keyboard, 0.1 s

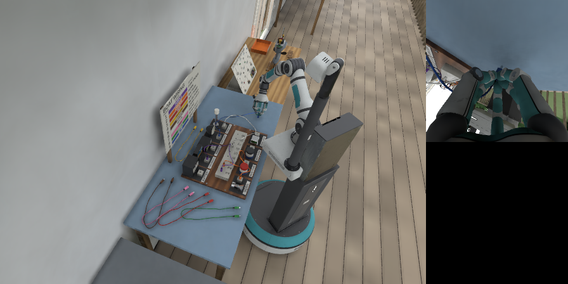R 400 1347 1461, -12 80 -59, 88 -19 -43, 7, tips 0 -12 145, 10 -4 145, 6 8 145, -6 11 146, -12 -6 146. Base. Camera 2196, 3 76 65, 100 -4 0

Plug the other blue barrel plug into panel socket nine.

> f5 w2 k2 j1 x7
